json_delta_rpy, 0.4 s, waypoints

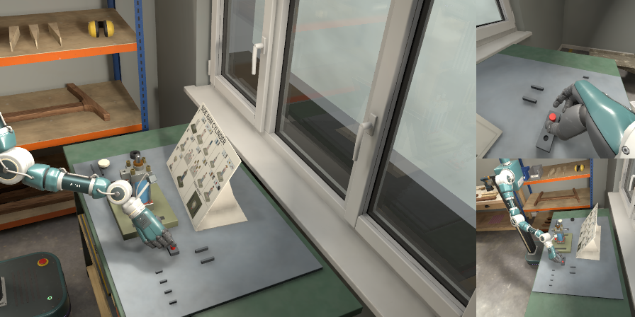R 521 -570 845, 57 1 -82, 2 -100 0, 18, tips 15 24 125, 15 70 125, 7 44 74, -10 40 66, -21 39 59. Base. Camera 176 -1648 1920, 39 74 -56, 90 -43 6

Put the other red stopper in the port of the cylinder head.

{"arm": {"position": {"x": 1.1, "y": -3.5, "z": -27.6}, "rotation": {"roll": 0.4, "pitch": -0.3, "yaw": 0.0}, "thumb": {"thumb_x": -0.1, "thumb_y": 0.1, "thumb_z": 0.0}, "index": {"index_x": 0.0, "index_y": -0.4, "index_z": -0.1}, "middle": {"middle_x": 0.0, "middle_y": 0.2, "middle_z": -0.8}, "ring": {"ring_x": 0.0, "ring_y": 0.0, "ring_z": 0.1}, "little": {"little_x": 0.2, "little_y": 0.0, "little_z": 0.1}}}
